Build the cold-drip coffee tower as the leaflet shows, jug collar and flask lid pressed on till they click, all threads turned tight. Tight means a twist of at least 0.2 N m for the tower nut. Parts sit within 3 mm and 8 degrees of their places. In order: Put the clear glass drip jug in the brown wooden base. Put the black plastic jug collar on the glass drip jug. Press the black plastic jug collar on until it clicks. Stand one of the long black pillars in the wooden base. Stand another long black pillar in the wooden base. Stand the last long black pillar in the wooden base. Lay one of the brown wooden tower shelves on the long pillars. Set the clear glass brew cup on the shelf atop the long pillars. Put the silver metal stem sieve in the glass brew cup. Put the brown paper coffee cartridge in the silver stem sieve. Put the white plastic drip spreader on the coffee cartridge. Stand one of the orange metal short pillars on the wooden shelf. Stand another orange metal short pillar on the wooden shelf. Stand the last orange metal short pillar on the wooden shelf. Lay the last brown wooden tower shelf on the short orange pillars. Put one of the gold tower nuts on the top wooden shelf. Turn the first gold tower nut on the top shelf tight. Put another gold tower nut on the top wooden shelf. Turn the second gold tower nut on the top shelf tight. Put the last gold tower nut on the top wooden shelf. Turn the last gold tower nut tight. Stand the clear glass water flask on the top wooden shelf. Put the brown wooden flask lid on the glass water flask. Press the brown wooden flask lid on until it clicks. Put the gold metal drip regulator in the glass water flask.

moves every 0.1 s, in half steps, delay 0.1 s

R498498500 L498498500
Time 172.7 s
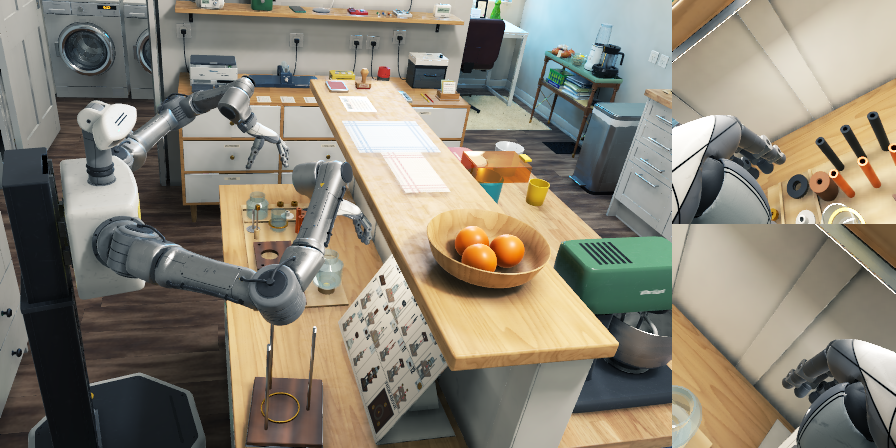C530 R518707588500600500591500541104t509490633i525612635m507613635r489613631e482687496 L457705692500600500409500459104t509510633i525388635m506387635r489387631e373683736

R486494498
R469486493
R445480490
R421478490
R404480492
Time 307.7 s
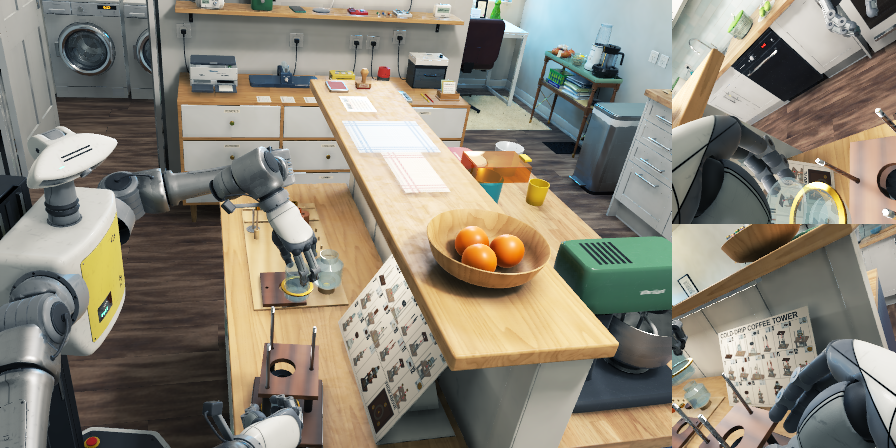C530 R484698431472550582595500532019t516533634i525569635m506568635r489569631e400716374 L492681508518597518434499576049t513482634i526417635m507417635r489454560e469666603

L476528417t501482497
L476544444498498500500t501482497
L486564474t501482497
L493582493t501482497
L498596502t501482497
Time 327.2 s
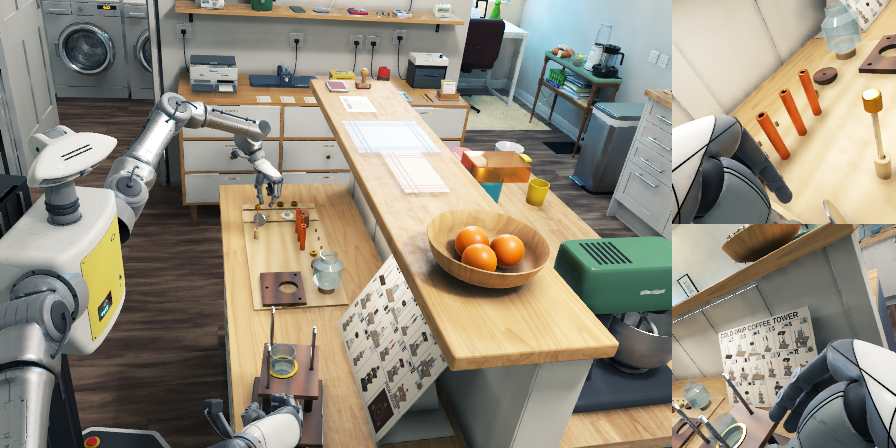C530 R484698432472550582595500532019t516533634i525569635m506568635r489569631e400716374 L456749708493598482407500538009t516467634i516432636m507453581r489457571e385663674

L499522518498500500500
L500522516
L499526518
L500520516500498500500
hold
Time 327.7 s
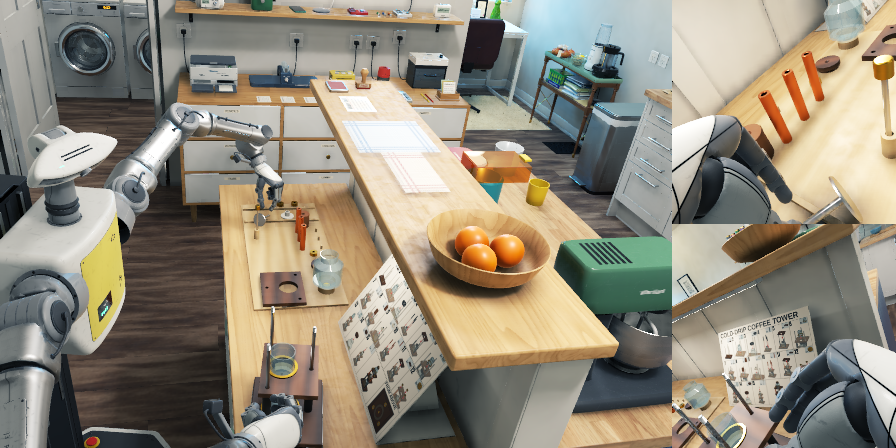C530 R484698432472550582595500532019t516533634i525569635m506568635r489569631e400716374 L456756713492598480407500538009t516467634i516432636m507453581r489457571e390671675

hold
L498498498
Lt500499500i500501500
L498506498
L500520498
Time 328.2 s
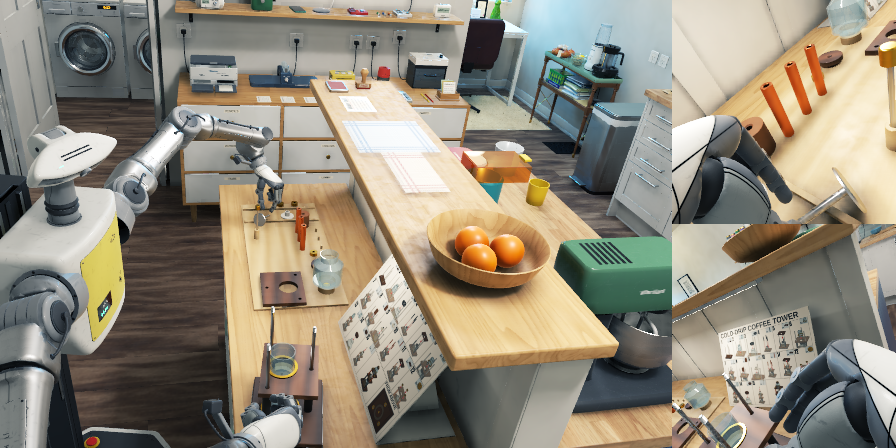C530 R484698431472550582595500532019t516533634i525569635m506568635r489569631e400716374 L456757714492598480407500537008t516467634i516432636m507453581r489457571e391673675

L502528498
L500530498
L498522498
L498512498
L498502500e498510502
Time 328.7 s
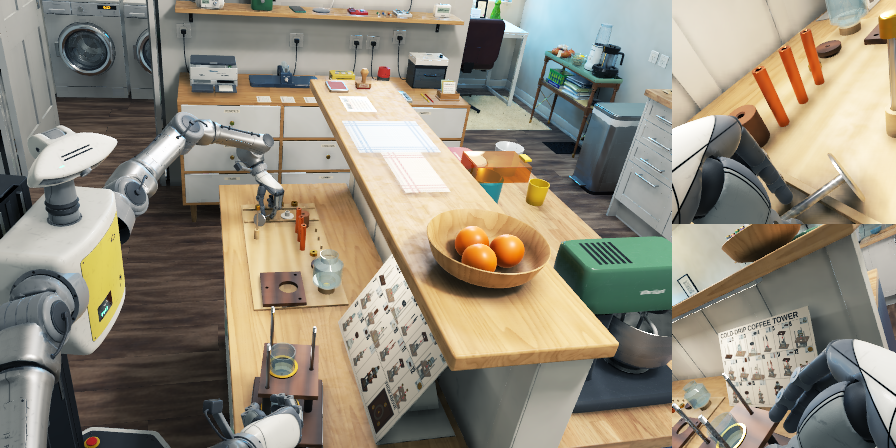C530 R484698432472550582595500532019t516533634i525569635m506568635r489569631e400716374 L456764714492598480407500537007t516466634i516433636m507453581r489457571e393677675

hold
hold
hold
Lt500498500i500503500
L500502500t501495500i501506500
Li501507500
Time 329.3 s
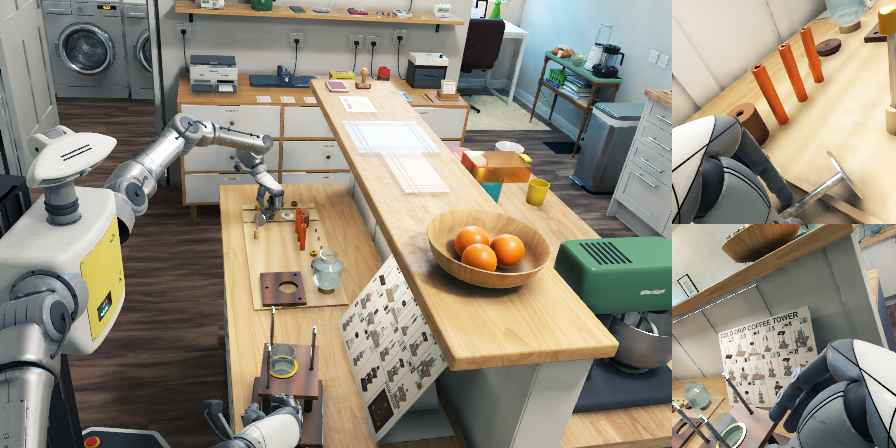C530 R484698431472550582595500532019t516533634i525569635m506568635r489569631e400716374 L456764714492598480407500537006t516465634i517434636m507453581r489457571e392678675

Lt501495500i501507500
Lt501495500i501507500
Lt501494500i501506500
Lt500497499i500504499
Lt501490497i501509497m500500498r500500499
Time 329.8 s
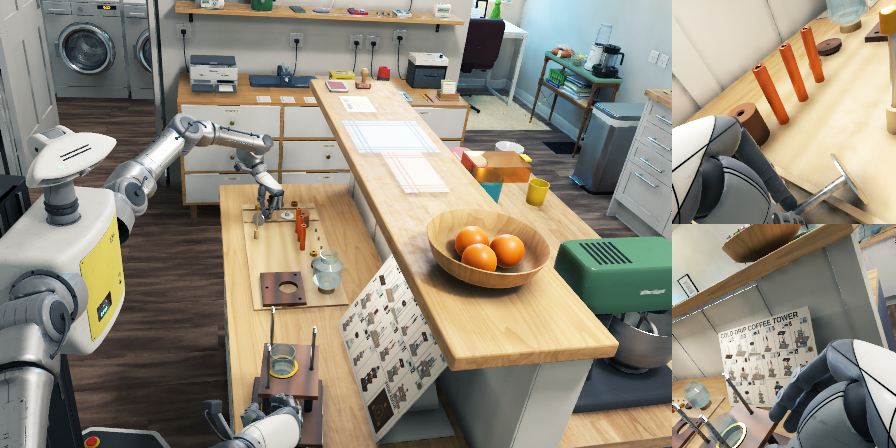C530 R484698431472550582595500532019t516533634i525569635m506568635r489569631e400716374 L456764714492598480407500537000t516462636i518441637m507453581r489457571e392678675

L498504498498500500500t502483494i502514494m500500496r500500497
L498500498t503478492i503515493
L498488498t503479493m500500497r500500497e488500500
L498472498t502479492i502512494m500500497r500500497
L496458499t502482494i501508496m500500497r500500497
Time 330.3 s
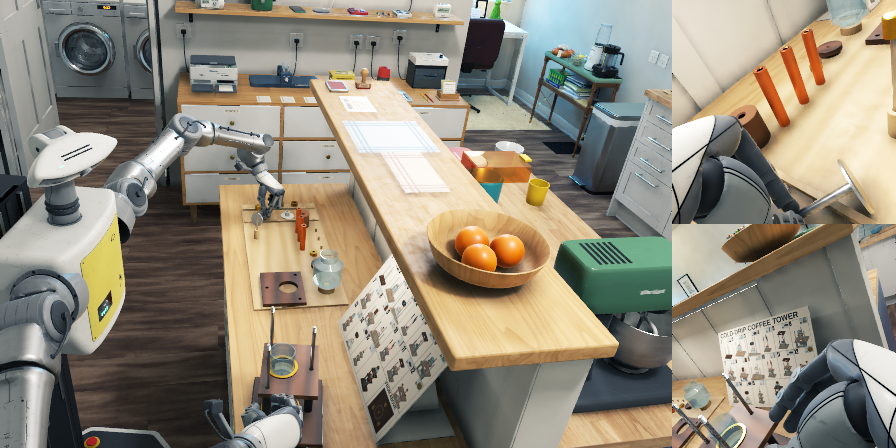C530 R484698432472550582595500532019t516533634i525569635m506568635r489569631e400716374 L457763714492598480407500537000t517457634i519449634m507453576r489456568e391678676

L498452498t501486496i501510496m500500497r500500497
L498448498t501486496i502513495m500500497r500499497
L498450498t502485495i503515494m500500497r500499497
L498456500t502483494i503517493m500500497r500499497
L498464500t502482493m500500497r500499498
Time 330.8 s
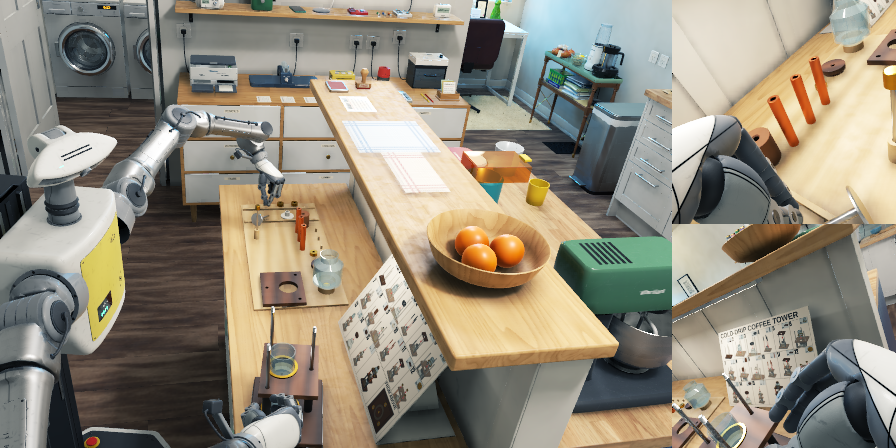C530 R484698431472550582595500532019t516533634i525569635m506568635r489569631e400716374 L457751714492598480407500537000t517457634i520446635m507452571r489456563e388672675

L498478500t502483494m500499497r500499498
Lt501491497i499509496m500500497r500499497
L498498498t500497499i498503499m500499498r500499498
Lm500500502r500500501
L498502498t500497498i500503499m500500503r500500503
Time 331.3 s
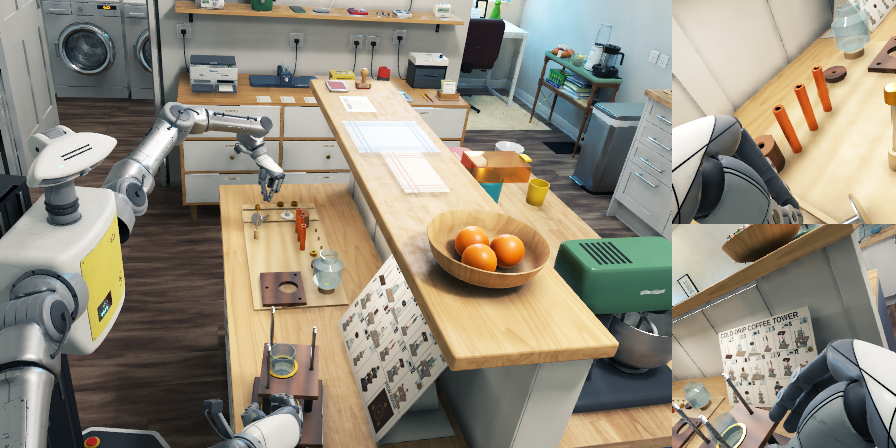C530 R484698432472550582595500532019t516533634i525569635m506568635r489569631e400716374 L456748714492598479407500537000t517457634i518445636m507452567r489454559e387669675

L496516497500504500500t500500499i500499500m500501505r500501505
L495532495500508500500t499505499i499492501m500500506r500502507
L493544493500510500500t499508500i498483502m500500507r500503508
L493548493500510500500t499507500i498482502m500500507r500501506
L493542493500508500500i498487500m500501505r500500504
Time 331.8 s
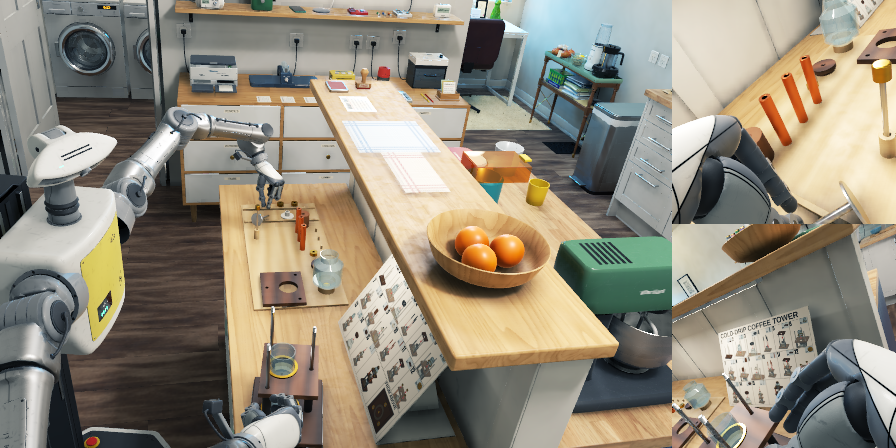C530 R484698432472550582595500532019t516533634i525569635m506568635r489569631e400716374 L456755713491597480409500542002t516464634i517439637m507452576r489457569e389673675

L495536495500508500500i499493499
L494528497i500500497
L496522497e500524502
L496514497t500499500
L496512497
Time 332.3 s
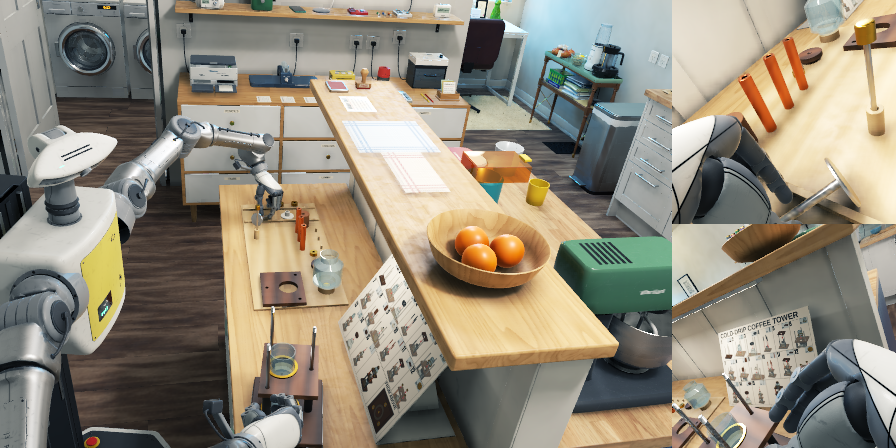C530 R484698432472550582595500532019t516533634i525569635m506568635r489569631e400716374 L455764712490597480411500546008t516467634i517433635m507453580r489456572e391680676

L500506498500500500500
L500504498
L500506500t501493498i501507498m500500499r500500498e500512500
Lt501486496i502513496m500500496r500500497e498514502
Lt501483495i502515495r500500497
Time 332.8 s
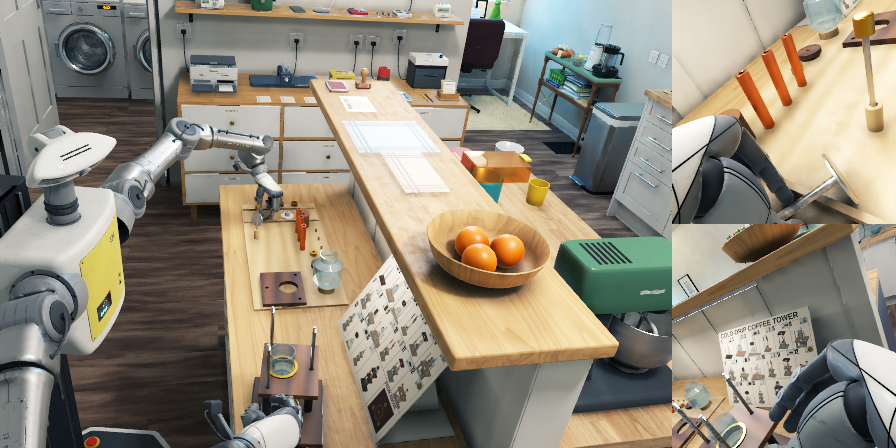C530 R484698431472550582595500532019t516533634i525569635m506568635r489569631e400716374 L455765712489597480411500546003t516464633i517436634m507453579r489456571e390682676

Lt501488496m500500496r500500497
Lt500490497i501508497m500500497r500500497
Lt500492498i501506498m500500497r500500497
Lt500494499i501505499m500500497r500500497
L498502498t500495499i501504499m500500497r500499497
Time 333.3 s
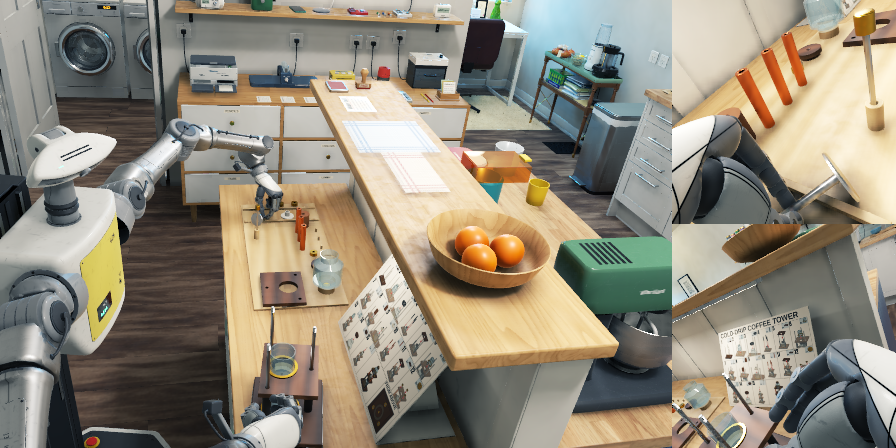C530 R484698431472550582595500532019t516533634i525569635m506568635r489569631e400716374 L455765713489597480411500546000t517460633i518440633m507453574r489456566e390683676

Lt500495499m500500497r500499497
Lt500494499m500500497r500499497
Lt500495499m500500497
Lt500495499m500499498r500499498
Lt500495499m500499498
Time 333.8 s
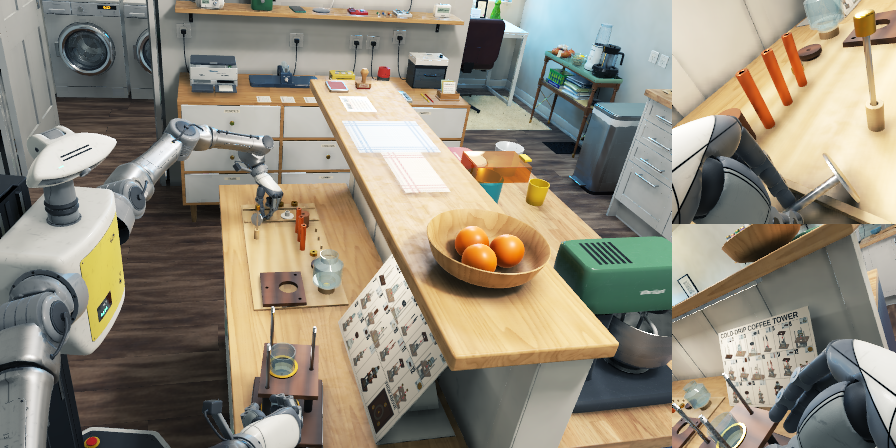C530 R484698431472550582595500532019t516533634i525569635m506568635r489569631e400716374 L455765713490597480411500546000t517460633i518440634m507453569r489455561e390683676

Lt500495499r500498499
Lt500495499
Lt500495498i500505499
Lt500495498
hold
L498500498
L498496498
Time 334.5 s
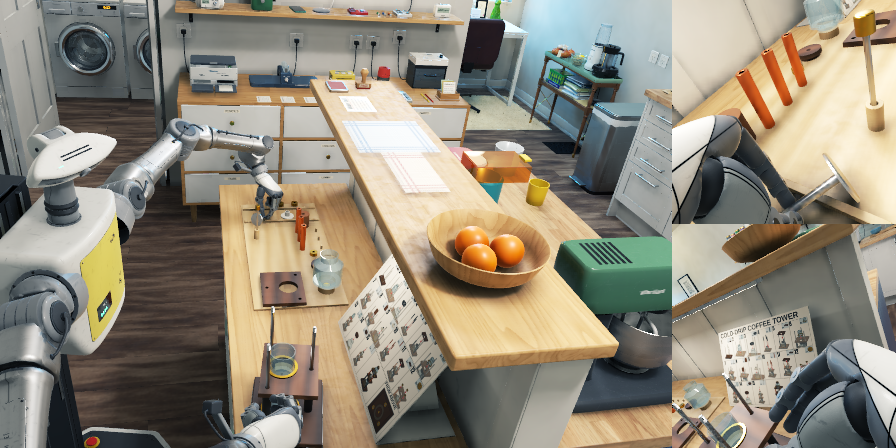C530 R484698431472550582595500532019t516533634i525569635m506568635r489569631e400716374 L455765712490597480411500546000t517460633i518440634m507452568r489453560e390683676

L498490498
L496484497t500496499i501504499
L496480499t499499500i500501500m500500502r500501501
L498478500t499499500m500500503r500502503
L500476498t499499500m500500504
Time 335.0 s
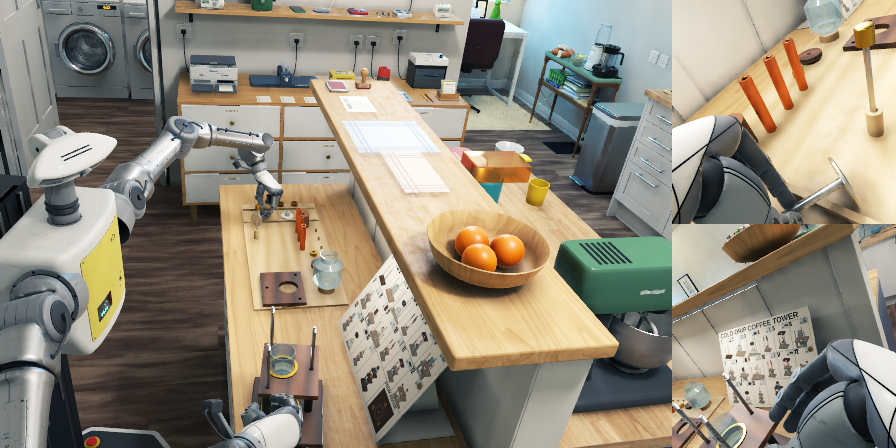C530 R484698432472550582595500532019t516533634i525569635m506568635r489569631e400716374 L455762712490597480411500546000t517460633i518439635m507452568r489454561e389681676

L498474498t499498500i500503499m500500504r500501503
L498472498t500498500i500501500
L498470500t500497500i500501500
L498472500t500500501i500499501m499501508r500501507
L498476500t500498501i500501501
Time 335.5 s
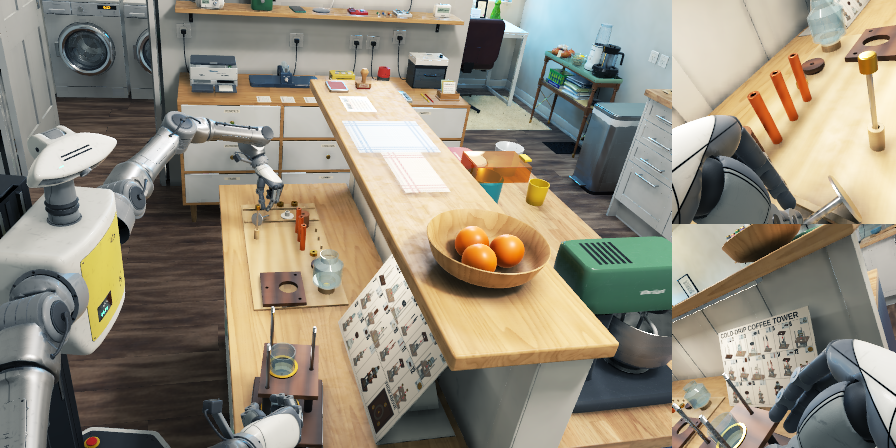C530 R484698432472550582595500532019t516533634i525569635m506568635r489569631e400716374 L455755712490597480411500546000t517458634i518441635m507452573r489455564e388677676

L498484498t500498501i500502501r500501506
Lt500496500i500504500
Lt500498499i500502499
Lt501493498i501507498m500500498r500500498
Lt501494498i501506498m500500496r500500497
L499500496499500506500t501495499i501505499m500500498
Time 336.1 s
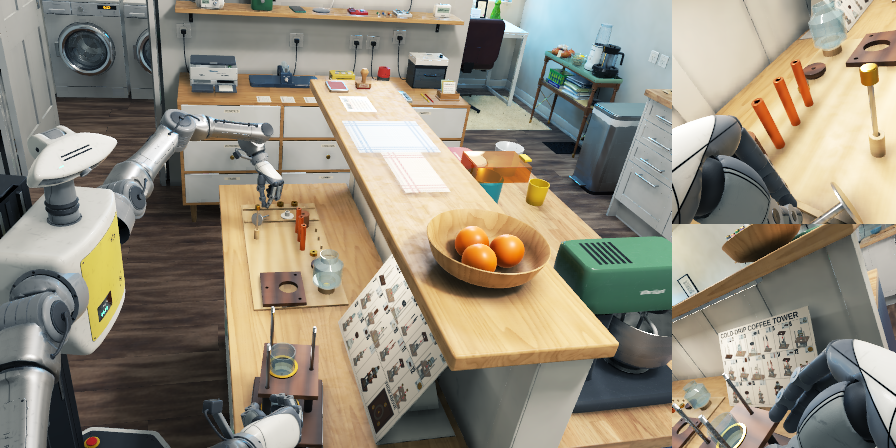C530 R484698432472550582595500532019t516533634i525569635m506568635r489569631e400716374 L455753712490597480411500546000t518455634i518443636m506453579r489456570e387675676

L500504490496500516500t500502499i500499499r500501500
L500508484492502525500t499508500i499493500m500500502r500500502
L501512482491502531500t499510500i499491500m500500502r500500503
L501512482491502531500m500500502
L500510484492502529500r500500501
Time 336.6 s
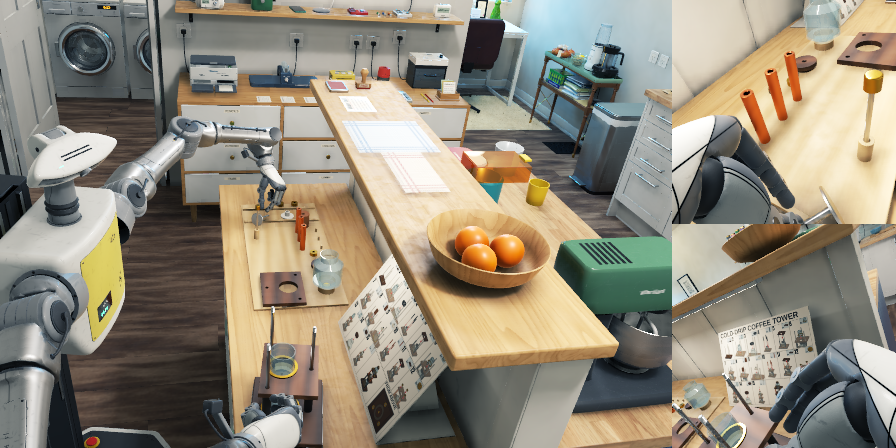C530 R484698432472550582595500532019t516533634i525569635m506568635r489569631e400716374 L455755709471592474413486547002t516463634i517436635m507453580r489457571e393680675

L496512483494502523500
L492518487498502512500
L487520490
L487518492
L489516492
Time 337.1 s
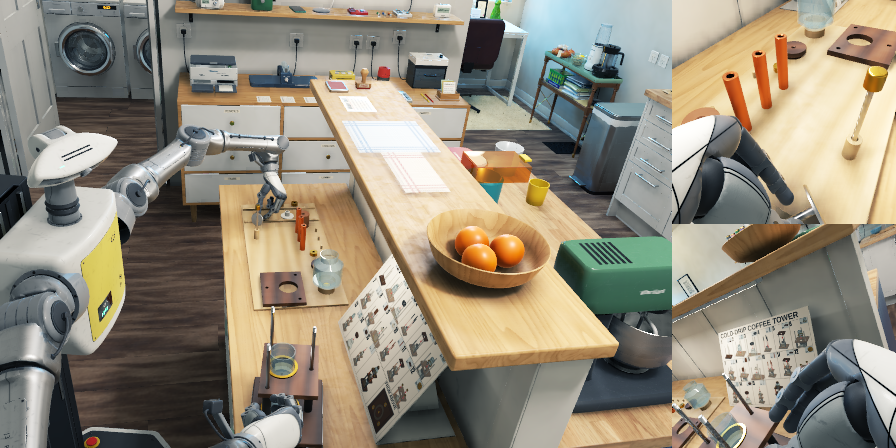C530 R484698432472550582595500532019t516533634i525569635m506568635r489569631e400716374 L453760706459587472416476549006t516466634i517434636m507453580r489457572e399686674

L491514495
L493510495
L495506495
L494504497
L496502497
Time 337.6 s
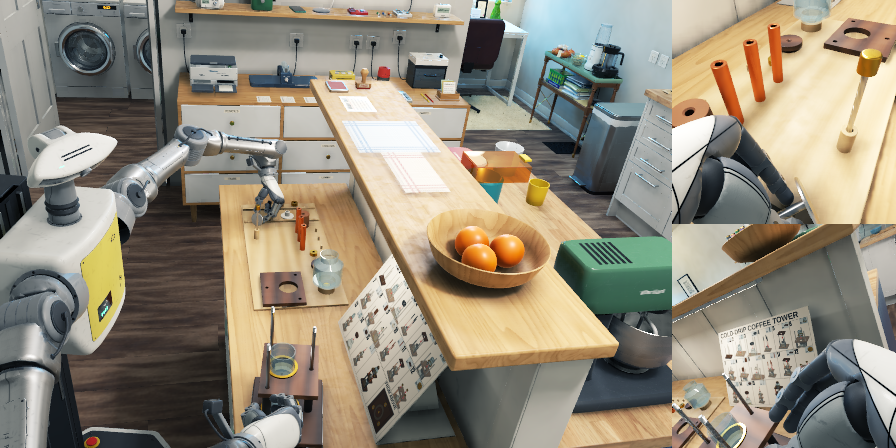C530 R484698432472550582595500532019t516533634i525569635m506568635r489569631e400716374 L451763705459587472416476549006t516466634i517434636m507453580r489457572e397686675

hold
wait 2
Lt501496500i500504500
Lt501495500i500505500
Lt501495500i501505500
Lt501496500i501506500
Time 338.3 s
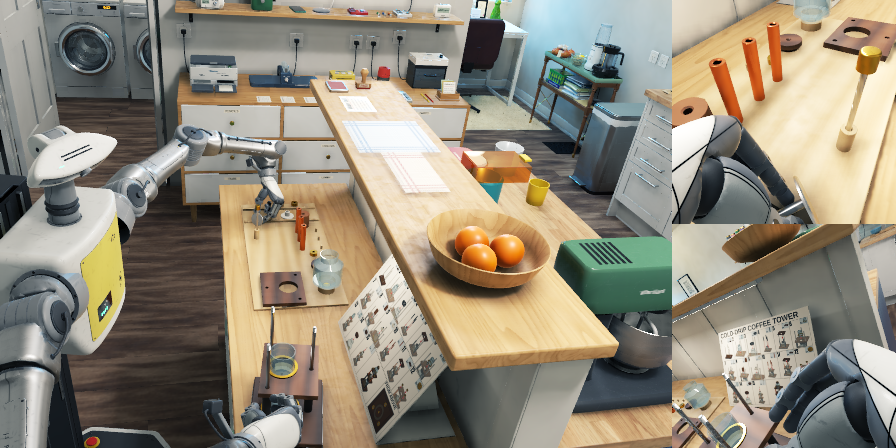C530 R484698432472550582595500532019t516533634i525569635m506568635r489569631e400716374 L451763705459587472416477549002t516463634i517437636m507453580r489457572e397686675

Lt501496500i501505500
Lt500498500i500506499
Lt500496499m500500499r500500499
Lt501491497i501508497m500500497r500500497
Lt501490497m500500496
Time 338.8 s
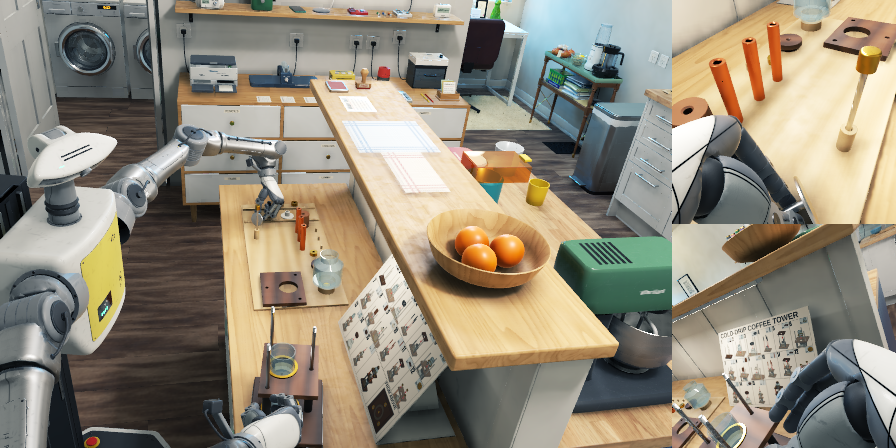C530 R484698432472550582595500532019t516533634i525569635m506568635r489569631e400716374 L451763705459587472416477549000t517461635i517442636m506453580r489457571e397686675

Lt501489497i502510497r500500497
Lt501490497m500500497r500500497
Lt501491497m500500497r500500497
Lt501492497m500500497r500500497
Lt501492498i501508497m500500497r500499497
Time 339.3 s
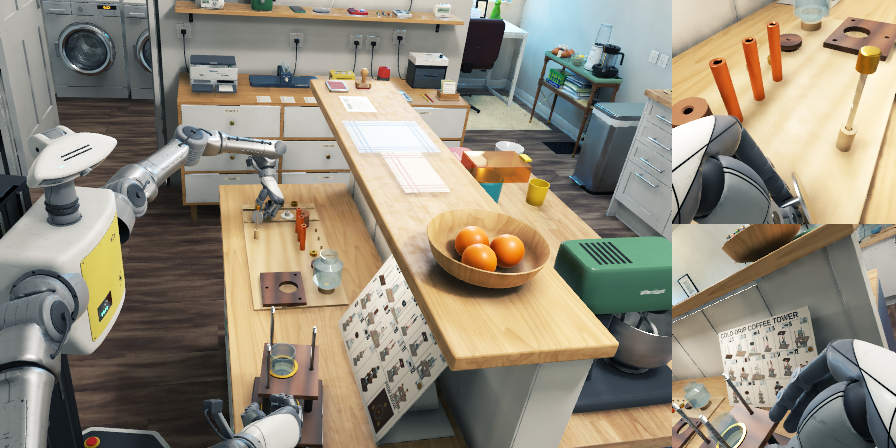C530 R484698432472550582595500532019t516533634i525569635m506568635r489569631e400716374 L451763705459587472416476549000t517457634i519445635m507453575r489457566e397686675

Lt501492498m500500497r500499497
Lt501492498m500500497r500499497
Lt501492497m500500497r500499497
Lt501492497m500499497
Lt501492497r500499499
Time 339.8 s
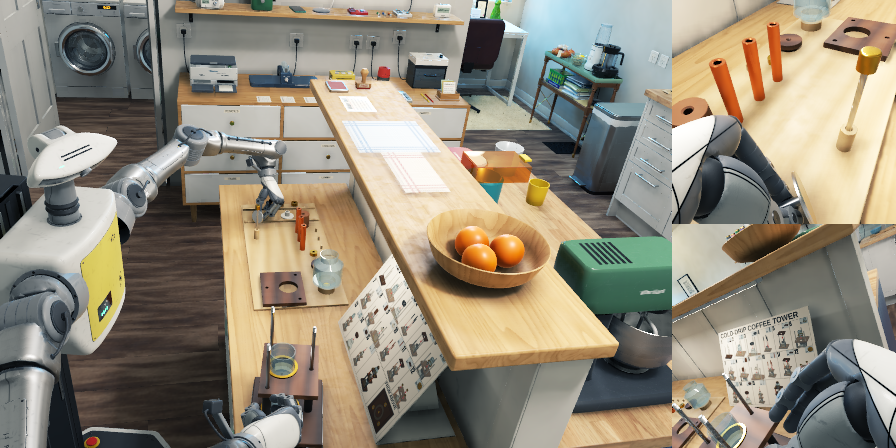C530 R484698432472550582595500532019t516533634i525569635m506568635r489569631e400716374 L451763705459587472416476549000t517457634i518445635m507453570r489455562e397686675

L498496500502500500500t501492497r500498499
L498490500506502499500t501492497
L498486502510504498500t501492498
L495486503510504498500t501492498
L495488505512504498500t501492498
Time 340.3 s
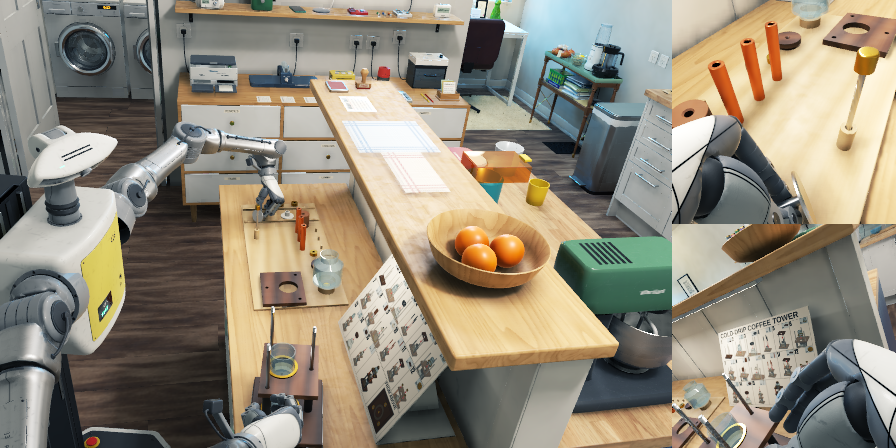C530 R484698432472550582595500532019t516533634i525569635m506568635r489569631e400716374 L451762705459588476417475549000t517457634i518445635m507452568r489453560e395683675

L497488510514506498500t501492497
L498488512516506498500t501492497
L498488512517506496500t501492497
L496488512519506497500t501492497
L496488514523506495500t501492498
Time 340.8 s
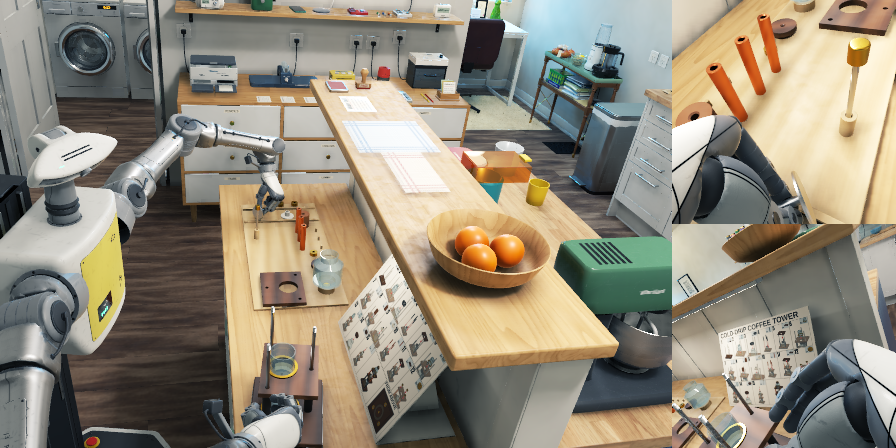C530 R484698432472550582595500532019t516533634i525569635m506568635r489569631e400716374 L451760709460591490418470549000t517457634i518445635m507452568r489453560e391678676

L496490514525506496500t501492498
L496490516529508494500t501492498
L496492516531508495500t501492497
L494492513531508493500t501492497
L494492511534506491500t501492497
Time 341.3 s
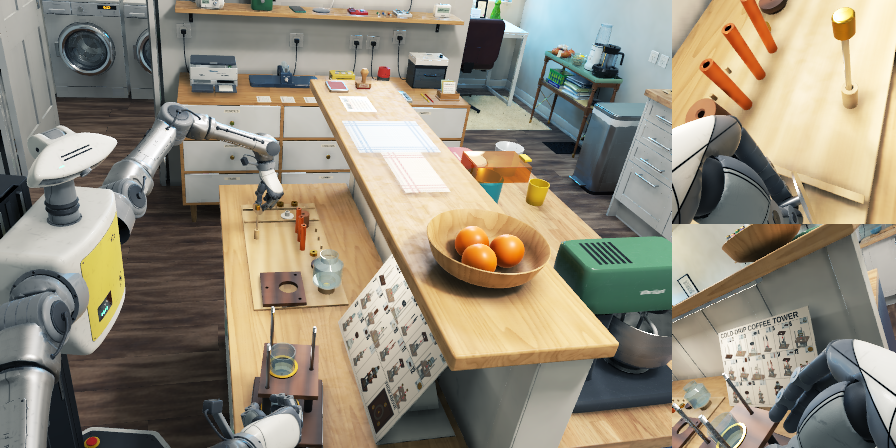C530 R484698432472550582595500532019t516533634i525569635m506568635r489569631e400716374 L450758714463592514420461546000t517457634i518445635m507452568r489453560e385669675

L494492511536506489500t501492497
L495494509536506489500t501492498
L495496507536506489500t501492498
L495498505536504487500t501492498
L493500505537502485500t501492497
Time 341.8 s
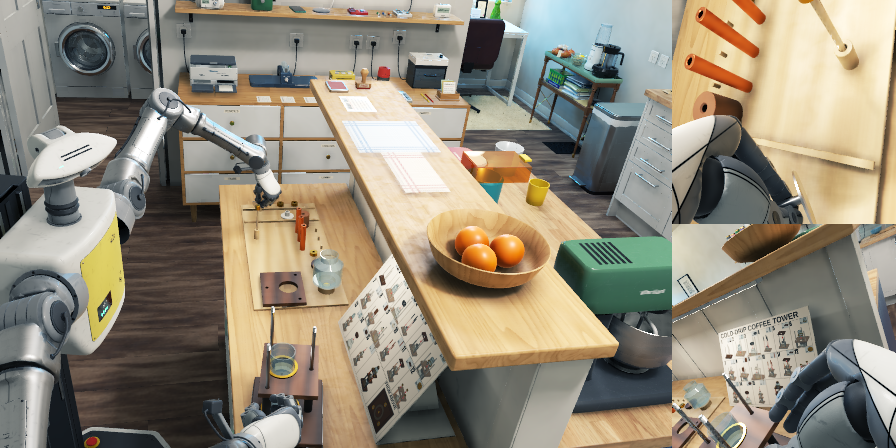C530 R484698431472550582595500532019t516533634i525569635m506568635r489569631e400716374 L450757718472585544419454537000t517457634i518445635m507452568r489453560e378658673

L493500503537502483500t501492497
L494502499535502483500t501492497
L495506495533502483500t501492497
L493508493529502482500t501492497
L495510493527500484500t501492497
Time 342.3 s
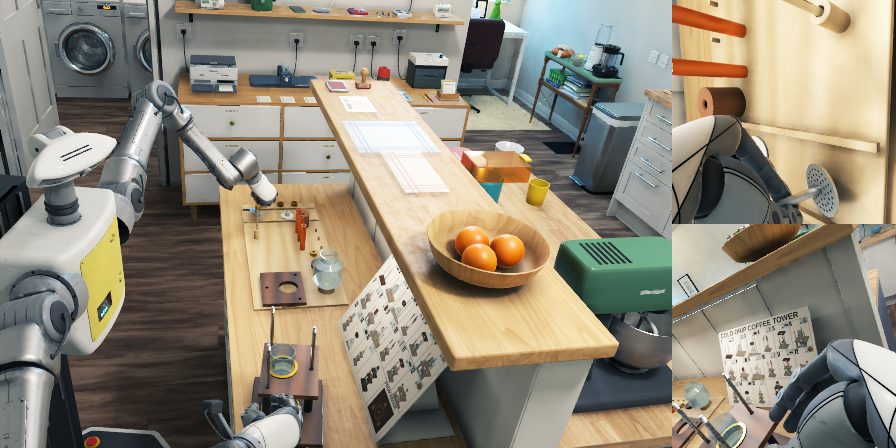C530 R484698431472550582595500532019t516533634i525569635m506568635r489569631e400716374 L449757720483569570414455523000t517457634i518445635m507452568r489453560e374652671

L494508497525500484500t501492498
L496510499523500483500t501492498
L496510497521498483500t501492498
L496510497519498485500t501492497
L494510497518498489500t501492497
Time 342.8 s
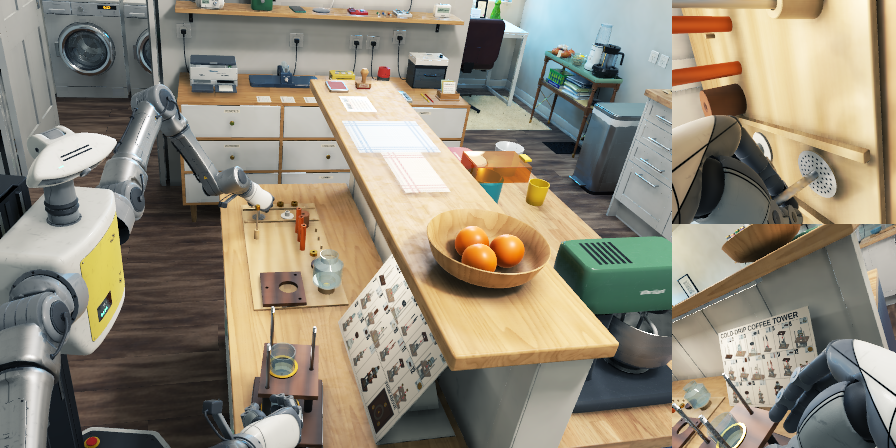C530 R484698431472550582595500532019t516533634i525569635m506568635r489569631e400716374 L449759719491555583408464514000t517457634i518445635m507452568r489453560e374655672

L494510497516498490500t501492497
L496508497512498490500t501492497
L496504497510500489500t501492498
L496502497509500491500t501492498
L496502497509498493500t500497499i500503499m500500501r500501501
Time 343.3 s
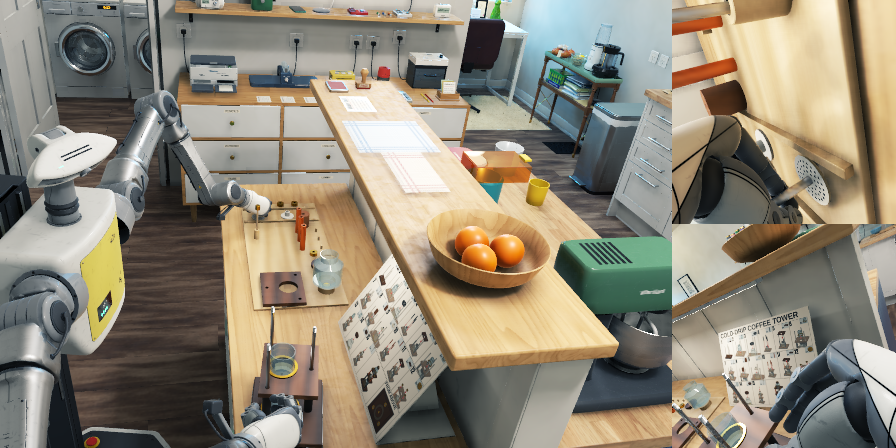C530 R484698431472550582595500532019t516533634i525569635m506568635r489569631e400716374 L448761718495545589404473508000t517457634i518445635m507452568r489453560e375660673

L496500499507498493500m500500502r500502503
L498500500505500495500m500501504r500502504
Li501503499
Lm500500503r500500502
Lr500500501
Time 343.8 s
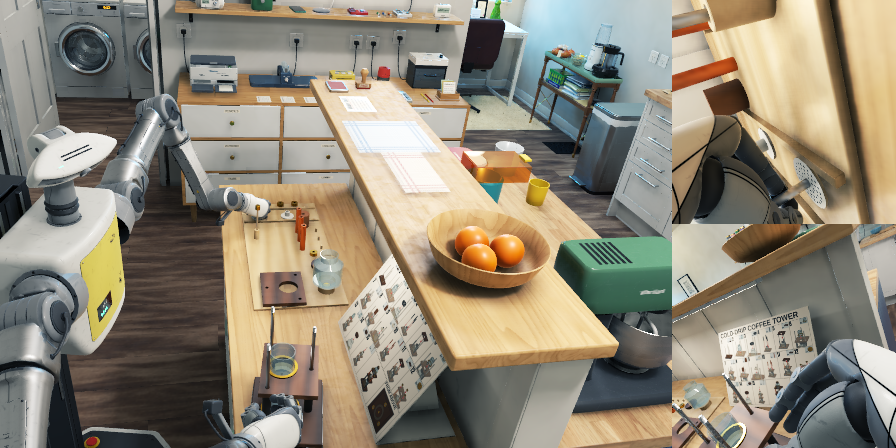C530 R484698431472550582595500532019t516533634i525569635m506568635r489569631e400716374 L448761718496540592403477506000t517457634i518445635m507453572r489455564e376662674

Lm500500501r500500501
L498496498t500498499i500501499m500500501
L499494496t499504500i499495500m500501503r500501503
L497488495t498510500i498488500m500500506r500501505
L497482495t498512500i498486500m500500506r500501506
L499474496m500500502
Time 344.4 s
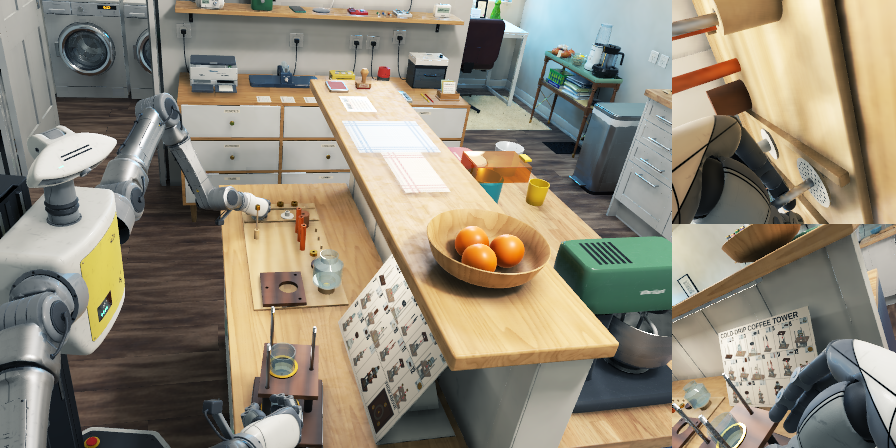C530 R484698431472550582595500532019t516533634i525569635m506568635r489569631e400716374 L448760717497540592403477506002t516463634i517437635m507453578r489456569e375661674

L499466496t499504500m500500502
L498460498
L498454500m500500501
L498452500
L498452500t500499500
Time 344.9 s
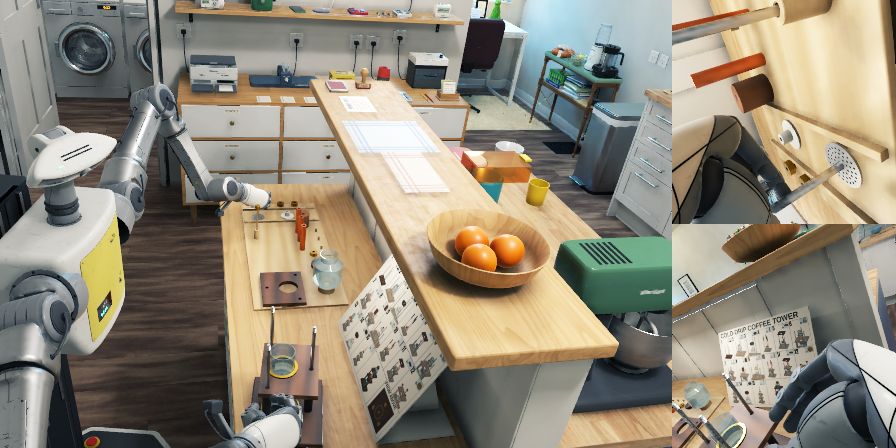C530 R484698431472550582595500532019t516533634i525569635m506568635r489569631e400716374 L448750717497540592403477506012t515469634i516429635m507453580r489456571e373654671

L498458500500498500500
L498470500498496500500e487486494
L500480500496494497500
L500484500492488497500
L500486502486482496500
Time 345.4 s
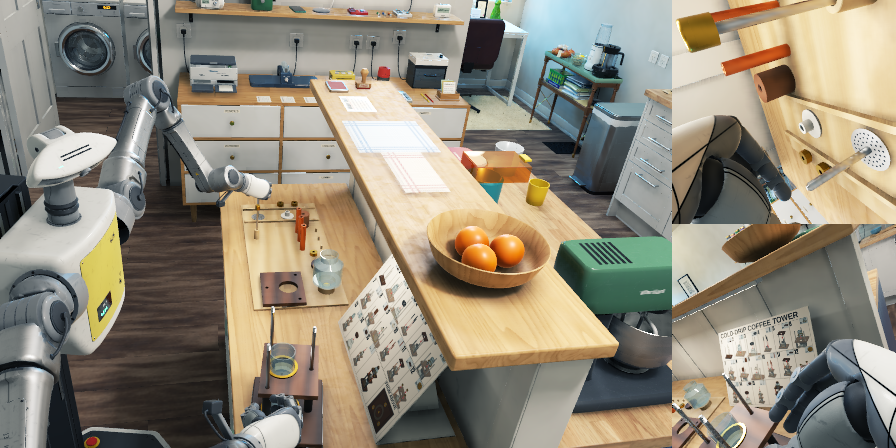C530 R484698431472550582595500532019t516533634i525569635m506568635r489569631e400716374 L448742717494542591403478503011t515469634i516429635m507453580r489456571e370648669

L502486502481476495500
L504486501477470492500
L502488500475466490500
L500490500475464488500
L502490500476464486500
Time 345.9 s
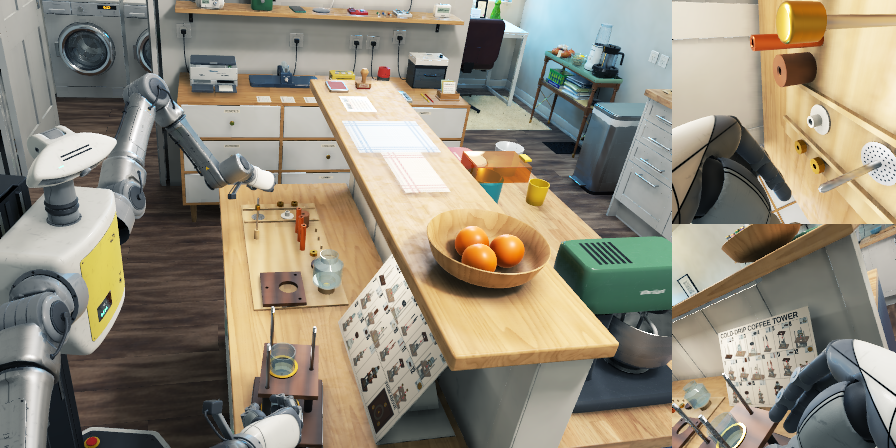C530 R484698431472550582595500532019t516533634i525569635m506568635r489569631e400716374 L448740717475560576403483482011t515468634i516429635m507453580r489456571e370646668

L502492498474464484500
L500494500476462484500
L500496500476462482500
L498498500479464481500
L498498500481464479500
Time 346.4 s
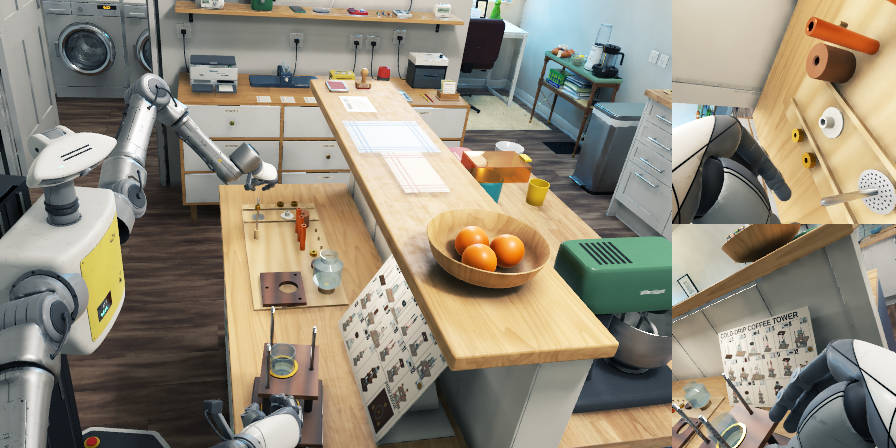C530 R484698431472550582595500532019t516533634i525569635m506568635r489569631e400716374 L448740716464579550412490453011t515468634i516429635m507453580r489456571e371647668

L498498502481464477500
L496498501483464477500
L496500499485464478500
L496502499487468478500
L496502499489472480500
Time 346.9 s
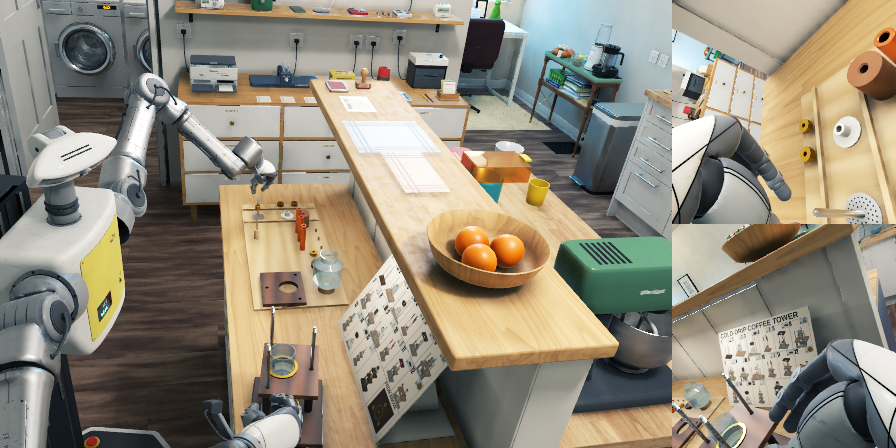C530 R484698431472550582595500532019t516533634i525569635m506568635r489569631e400716374 L448741715470592525431497428011t515468634i516429635m507453580r489456571e370647668

L496500499492478485500
L496500499494482487500
L496500499496488489500
hold
L498500498
